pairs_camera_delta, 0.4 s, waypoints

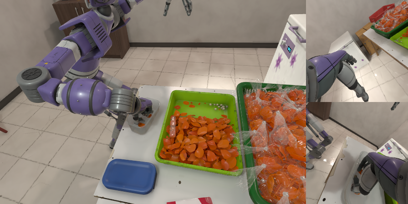R -43 70 765, 9 73 67, 47 -63 62, 12, tips 18 28 106, 18 66 108, 6 44 75, -10 40 66. L 118 -440 895, 9 73 67, -97 -7 22, 96, tips 15 12 123, 21 -106 124, 4 -106 125, -13 -107 122. Camera 1322, -9 -73 -67

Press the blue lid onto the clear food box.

R: position x=-9 y=-55 z=-64 rotation rx=+0.6 ry=+5.3 rz=+4.6 grip=+1 thumb thumb_x=+0 thumb_y=+0 thumb_z=+0 middle middle_x=+1 middle_y=+0 middle_z=+0 ring ring_x=+0 ring_y=+0 ring_z=+0
